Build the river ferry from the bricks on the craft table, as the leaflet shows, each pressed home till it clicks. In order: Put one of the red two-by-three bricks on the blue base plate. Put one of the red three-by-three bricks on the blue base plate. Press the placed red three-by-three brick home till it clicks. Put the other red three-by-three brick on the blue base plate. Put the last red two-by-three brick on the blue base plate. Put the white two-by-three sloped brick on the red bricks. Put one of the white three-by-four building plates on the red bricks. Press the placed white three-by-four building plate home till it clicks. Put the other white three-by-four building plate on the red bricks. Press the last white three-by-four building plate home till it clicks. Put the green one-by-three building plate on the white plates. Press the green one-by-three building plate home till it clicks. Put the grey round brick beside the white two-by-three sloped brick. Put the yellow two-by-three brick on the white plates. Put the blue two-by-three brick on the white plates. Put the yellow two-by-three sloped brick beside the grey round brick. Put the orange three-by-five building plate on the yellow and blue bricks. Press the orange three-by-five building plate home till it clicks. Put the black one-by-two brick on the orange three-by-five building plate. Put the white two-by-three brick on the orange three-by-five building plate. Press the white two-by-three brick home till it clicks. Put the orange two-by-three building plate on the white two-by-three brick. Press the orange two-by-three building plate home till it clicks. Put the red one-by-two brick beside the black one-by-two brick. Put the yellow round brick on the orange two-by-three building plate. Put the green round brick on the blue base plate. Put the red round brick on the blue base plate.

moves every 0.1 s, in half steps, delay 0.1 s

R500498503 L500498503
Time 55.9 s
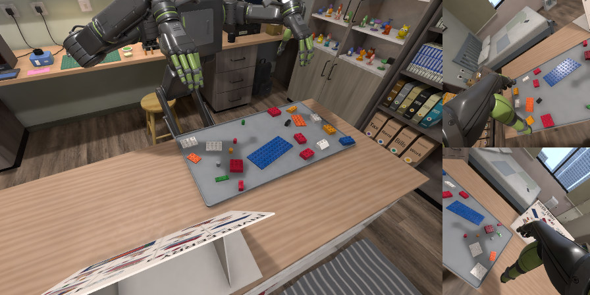C546 R477569390500600500557500418096t515488623i521606624m504606625r487607622l472604602e397559412 L568576443501600500443501582096t515512623i521394624m504394625r487393622l472396602e588560525

B502498496
B506493484
B512486468
B517479453
B521474443
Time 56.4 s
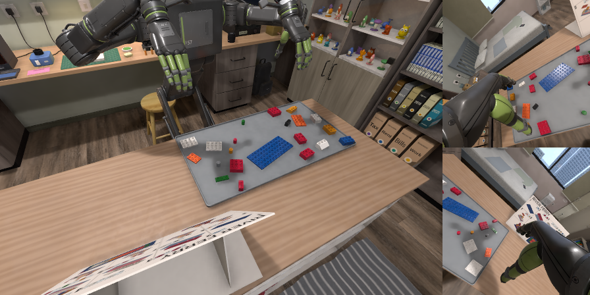C546 R464569383500600500550500413096t515488623i521606624m504606625r487607622l472604602e385560411 L559576429500600499450501587096t515512623i521394624m504394625r487393622l472396602e585560507

B524470435
B525469431
B524469431
B522471435
B520474443
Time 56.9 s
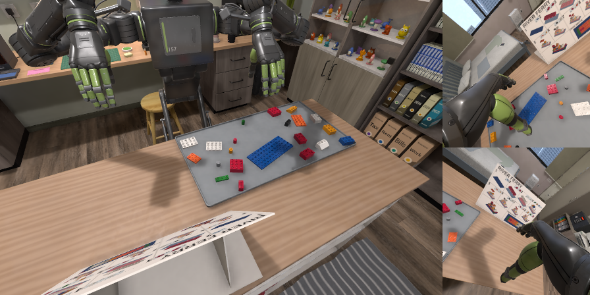C546 R419570366500600500526500404096t515488623i521606624m504606625r487607622l472604602e351559415 L523576386501600500474500597096t515512623i521394624m504394625r487393622l472396602e569560457

B516479454
B512486468
B506493484
hold
hold
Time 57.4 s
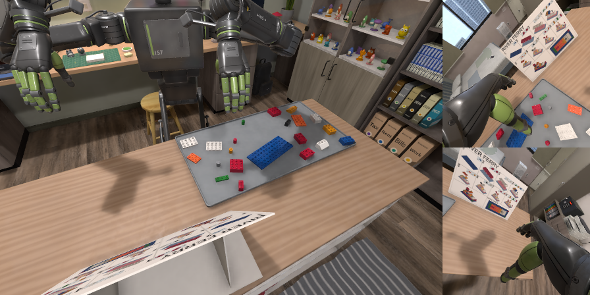C546 R400570363500600500516500401096t515488623i521606624m504606625r487607622l472604602e338559418 L505576373501600500484500599096t515512623i521394624m504394625r487393622l472396602e559560439

hold
hold
hold
hold
hold
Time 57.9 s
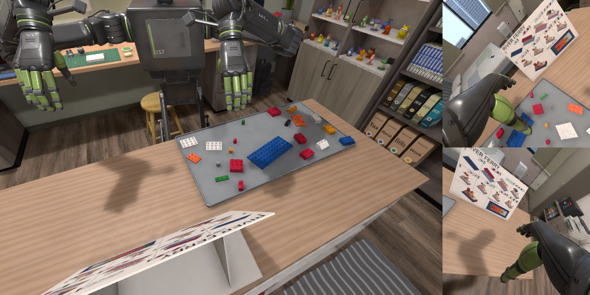C546 R401570363500600500516500401096t515488623i521606624m504606625r487607622l472604602e338559418 L505576373501600500484500599096t515512623i521394624m504394625r487393622l472396602e559560439

hold
hold
hold
hold
Li501500500r500511501l500502501
Li502500500m501500500r500542494l502524507
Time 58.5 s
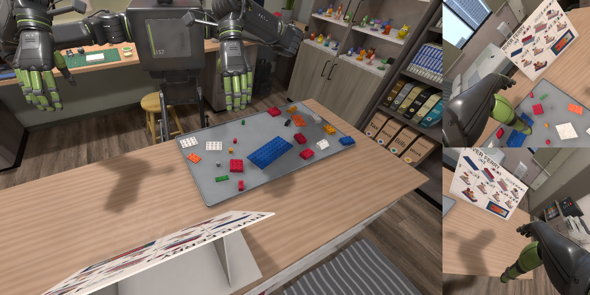C546 R401570363500600500516500401096t515488623i521606624m504606625r487607622l472604602e338559418 L506576373500600500484501599096t515512623i521394624m504394625r488396622l472396603e559560439

Li502500500m502500500r502563467l506554496
Lr503551448l507561468
Ll505539455
Ll501511465
Ll500499484
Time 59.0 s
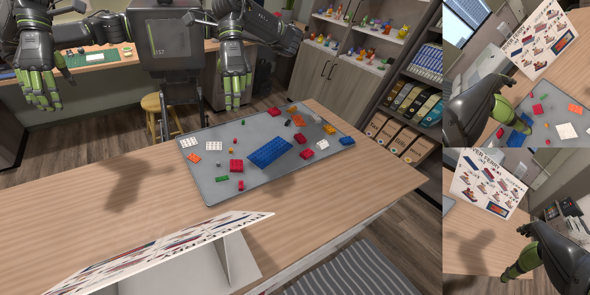C546 R401570364500600500516500401096t515488623i521606624m504606625r487607622l472604602e338559418 L506576373500600500484501599096t515512623i523394624m506394625r490460571l479462566e559560439

Lt500499500i501501500m500501500r500499495l500499494
L507502502500496500500t500488501i501515501m500512500l501500497
L516510505500488500500i500515501
L530520507500478500500t500486501i500513500m500512500
L546530508500468500500t500488500m500512500
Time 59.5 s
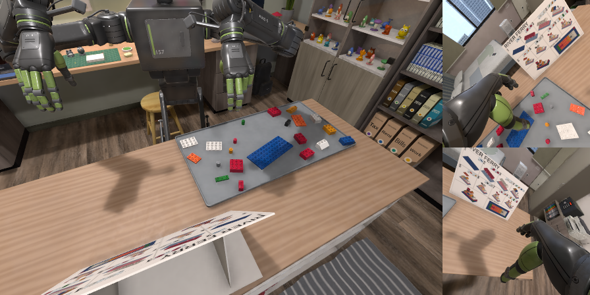C546 R401570364500600500516500401096t515488623i521606624m504606625r487607622l472604602e338559418 L509578374500600500475501597077t515500624i524410625m506406625r490460566l479461560e560561440

L564540509500456500500t500494500i500505500m500510500
L578550511500446500500t500494500i500505500m500505500
L587558512500440500500t500496500i500503500l500500499
L590560512500436500500t500487499i500506500m500505499r500500498l500500498
L590560512502436499500t500496500i500503500m500503500r500500499l500500499
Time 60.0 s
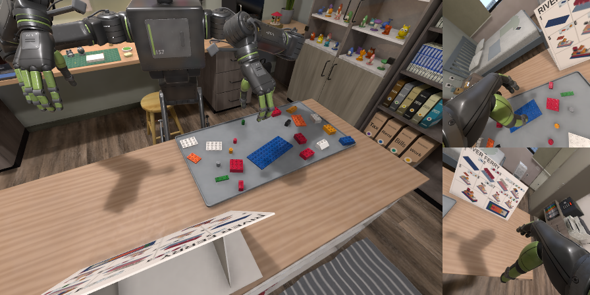C546 R401569364500600500516500401096t515488623i521606624m504606625r487607622l472604602e338559418 L530593376500600500431500572057t515488624i524416625m506416625r490460566l479461559e565568446

L590560512502436499500t500502500i500500501m500501500l500500501e511518517
L590560512499436498500i500498500r500500501l500500501
L590560512499436498500
L590562512500436500500
L590560512500436500500
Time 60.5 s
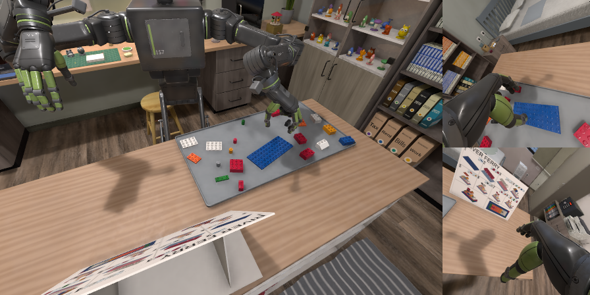C546 R401569364500600500516500401096t515488623i521606624m504606625r487607622l472604602e338560418 L555610378499600500402499519058t515490624i524417625m506417625r490460566l479461560e567574450

L590560512500436497500
L588560513500438497500e491516492
L587560512500438500500
L587558512499438498500
L570552509499450498500
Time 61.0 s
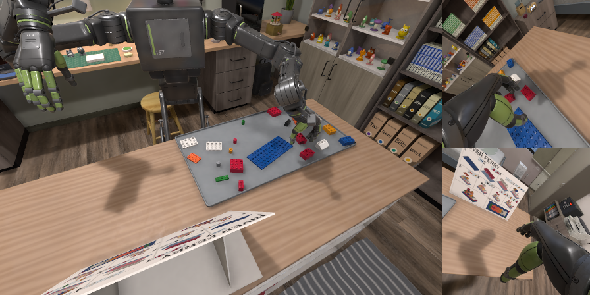C546 R401569364500600500516500401096t515488623i521606624m504606625r487607622l472604602e338560418 L580627381500600500408500460058t515490624i524417625m506417625r490460566l479461560e564579448

L543542507499468498500
L522526506499482498500
L510514503
L501508502500498500500
L498504501
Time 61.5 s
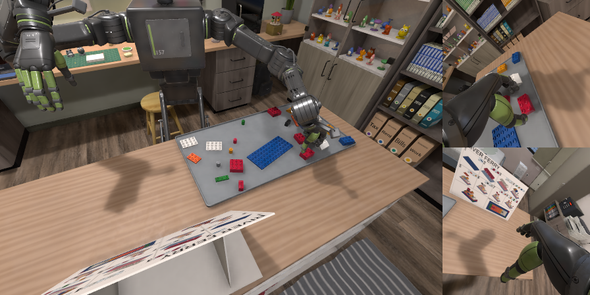C546 R401569364500600500516500401096t515488623i521606624m504606625r487607622l472604602e338560418 L586635382500600500416500445058t515490624i524417625m506417625r490460566l479461560e561582445

hold
hold
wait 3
L498496504
hold
L500496503
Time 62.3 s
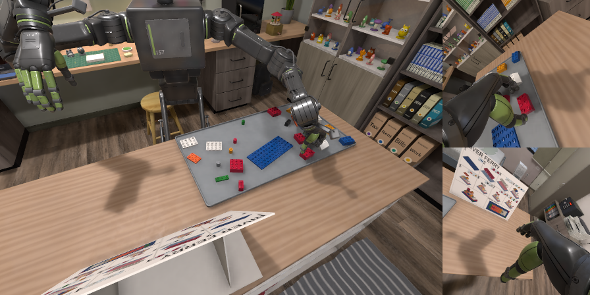C546 R401569364500600500516500401096t515488623i521606624m504606625r487607622l472604602e338560418 L586635382500600500416500445058t515490624i524417625m506417625r490460566l479461560e561582445

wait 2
L498508501
L499518498499502498500
L500524500
L500524503
L500518503
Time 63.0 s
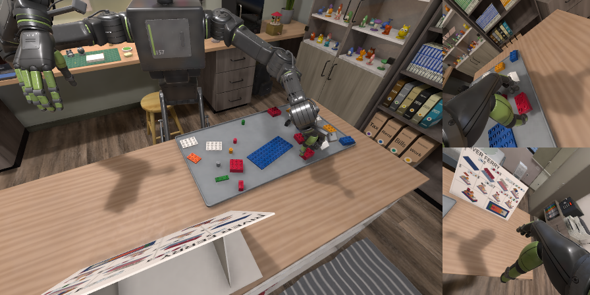C546 R401569364500600500516500401096t515488623i521606624m504606625r487607622l472604602e338560418 L586639382500600500416500446058t515490624i524417625m506417625r490460566l479461560e560584445

L498510501t500493500i500506500m501506500
L498504501t500487500i500512500m501512500
Li500512500m500512500
Lt500497500i500501500m500501500
L498498501t501486497i499505499m499505498r500500498l500499498
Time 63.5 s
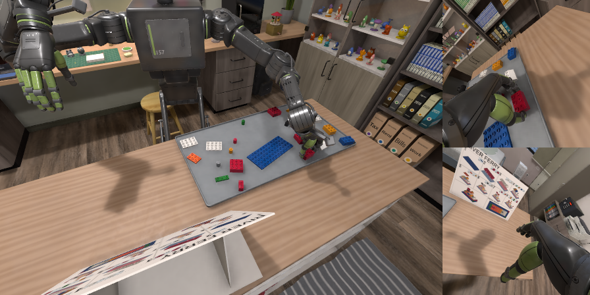C546 R401569364500600500516500401096t515488623i521606624m504606625r487607622l472604602e338560418 L586642382501600499416500446045t515484625i524424626m507424626r490460566l479461560e560585445

Lt502473493i498510498m499510496r500500497l501500497
Lt503468491i498515497m499514495l501500497
Lt502470492r500500497l501500497
Lt503468491i499518496m500517495r500500497
L500496503l500500498
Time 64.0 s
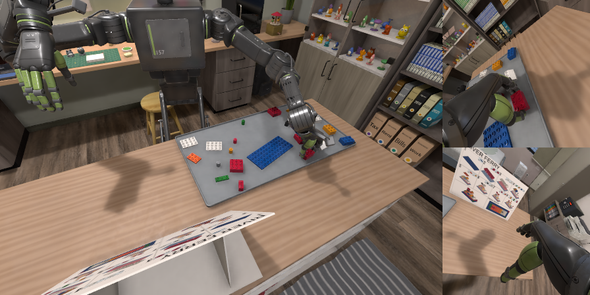C546 R401569364500600500516500401096t515488623i521606624m504606625r487607622l472604602e338560418 L586642382500600499416500446042t515481624i523424625m506424625r490460562l479461555e559585445

L500486503r500500497l500500498
L497472502500504500500
L490462507500516500500t502467490r500499497l500499498
L484460512500530500500
L475472519500546500500e539482548
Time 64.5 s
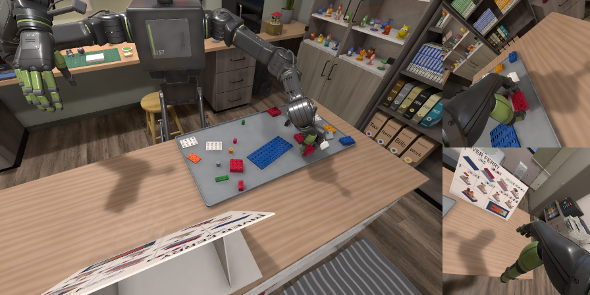C546 R401570363500600500516500401096t515488623i521606624m504606625r487607622l472604602e338560418 L584635383501600499410500456042t515481624i524425625m506424625r491459558l479460553e564583449

R500498503 L468486524501558502500r499499498l500499499
L465494527501564502500
L467498525500564500500
L465498524500564500500
L464498525500564503500t503467490r500498499l500499499
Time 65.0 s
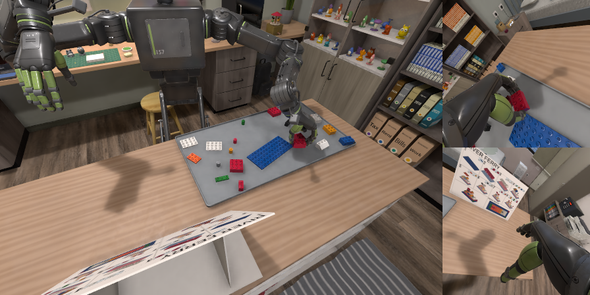C546 R401569364500600500516500401096t515488623i521606624m504606625r487607622l472604602e338559418 L576633389501600500400501507042t514481624i524425625m506424625r490458556l478459552e572580463

L464498525500564503500
L465496524500564500500
L465498524500564500500
L465500524498562501500
L475508519498546501500
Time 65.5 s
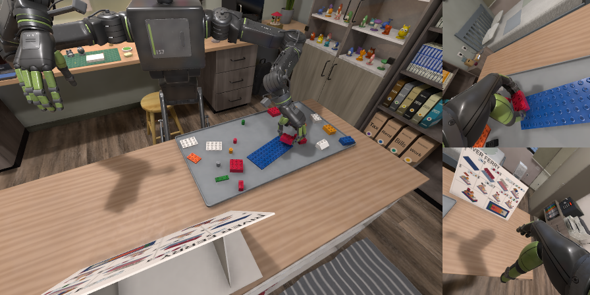C546 R401570364500600500516500401096t515488623i521606624m504606625r487607622l472604602e338560418 L566634396500600499426501568042t514481624i524425625m506424625r490457556l478458551e579574483

L484514512500528500500
L492516506501514502500
L497512502
L500506503
L498502501
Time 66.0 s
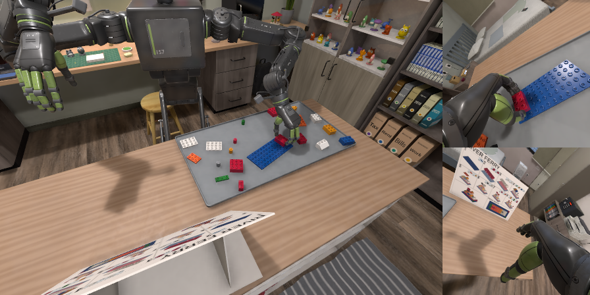C546 R401570363500600500516500401096t515488623i521606624m504606625r487607622l472604602e338560418 L564637397500600500436500577042t514481624i524425625m506424625r490457556l478458551e579573486

L498500501
hold
hold
L501498502492500503500
L502498503486500508500
L502496503489500506500
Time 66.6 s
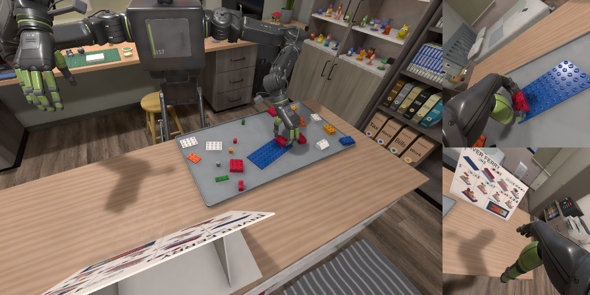C546 R401570363500600500516500401096t515488623i521606624m504606625r487607622l472604602e338560418 L564638397499600498436501577042t514481624i524425625m506424625r490457556l478458551e579573487

hold
L498500501
hold
L500502503
L501502502
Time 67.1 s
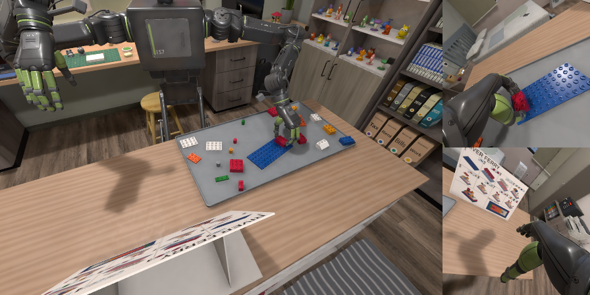C546 R401570363500600500516500401096t515488623i521606624m504606625r487607622l472604602e338560418 L564638397496600493436503577042t514481624i524425625m506424625r490457556l478458551e580573489

L501502502
L498502501
hold
Lt504467490
hold
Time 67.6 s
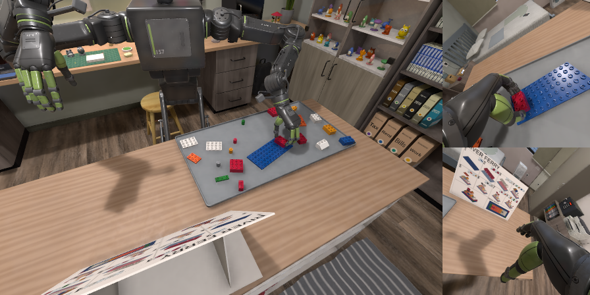C546 R401570364500600500516500401096t515488623i521606624m504606625r487607622l472604602e338560418 L564638397496600493436503577042t515481624i524425625m506425625r490457556l478458551e580573489

hold
L500508503
L500514503
L501516502
L500518500
L501522502
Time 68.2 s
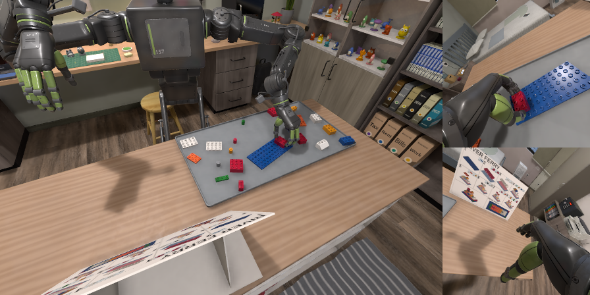C546 R401569364500600500516500401096t515488623i521606624m504606625r487607622l472604602e338560418 L564640397496600492436503577042t515482624i524425625m506425625r490457556l478458551e580573489

L501526502
hold
L500526503
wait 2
L501512502t501482497i499508499m500508499
L501500502t500501500i500501500m500501500
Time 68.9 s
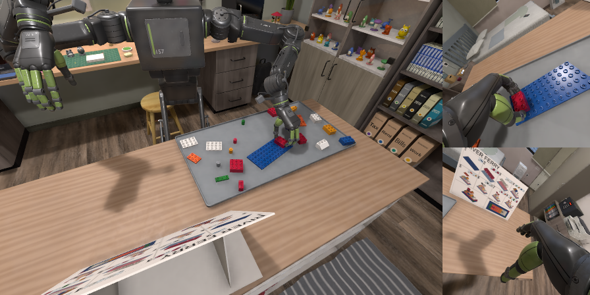C546 R400569364500600500516500401096t515488623i521606624m504606625r487607622l472604602e338560418 L564640397496600492436504577042t515482624i524425625m506425624r490457556l478458551e580573488

L501498502t500502500i500498500m500498500
Lt500504500i500496500m500496500
Lt500507500i500491500m500492500r500501502l500501501
L497498502i500494500m500494500r500504504l501503503
Lt500503500r500501505l500501504
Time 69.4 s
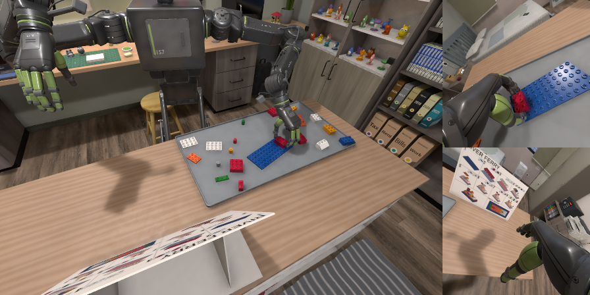C546 R401570363500600500516500401096t515488623i521606624m504606625r487607622l472604602e338560418 L564640397496600493436503577055t515489624i524419625m507419625r490457557l478458551e580573489

L498496501r500501503l501502504
L498486501r500500506l501501506
L497474500500502500500t500499500
L483466491500508500500r500500504
L464464479502514499500r500500502e500496480
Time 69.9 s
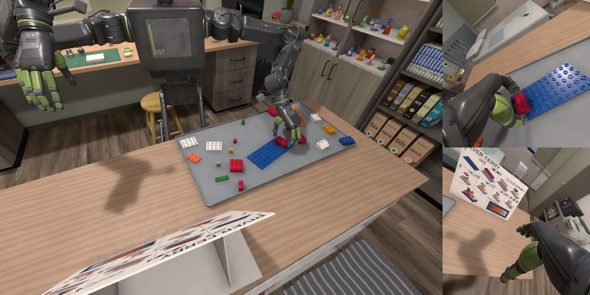C546 R401569364500600500516500401096t515488623i521606624m504606625r487607622l472604602e338559418 L564636397496600493437503578058t515490624i524417625m507417625r490460565l479461559e580572489

L439476463503526498500e494508456
L417490450503536498500e488520438
L408498445503538498500
L406498443502540496500
L406498443500540497500
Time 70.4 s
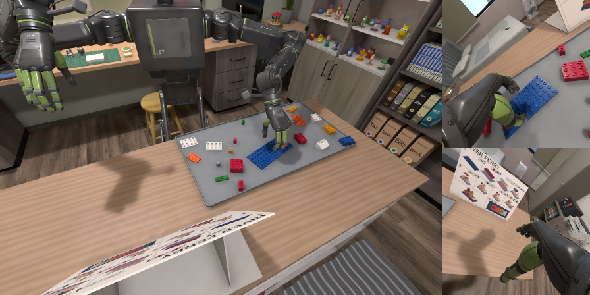C546 R401570363500600500516500401096t515488623i521606624m504606625r487607622l472604602e338560418 L544632384497600497462501592058t515490624i524417625m507417625r490460566l479461559e576577472

L405496444500540497500
L408498445500540497500
L412500447500538497500e463508428
L434504460500528497500
L457508477500518497500
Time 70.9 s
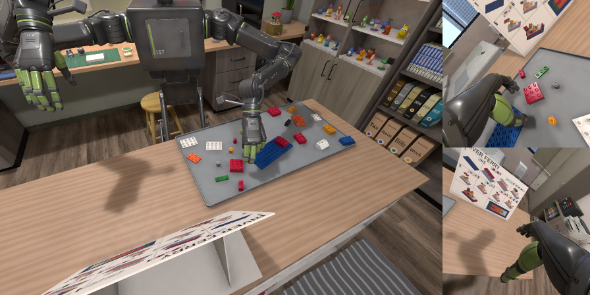C546 R401570363500600500516500401096t515488623i521606624m504606625r487607622l472604602e338560418 L520633369499600499498501600058t515490624i524417625m507417625r490460566l479461559e567581453

L481512492500510500500
L493510498
L498506501
hold
hold
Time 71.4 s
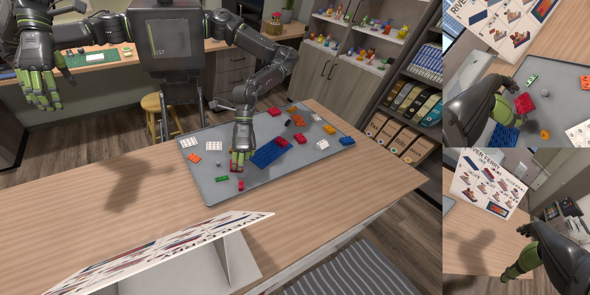C546 R401569364500600500516500401096t515488623i521606624m504606625r487607622l472604602e338560418 L516635367500600500504500600058t515490624i524417625m507417625r490460566l479461559e565582451

hold
L501510502
L501520502
L501524502
L501522502
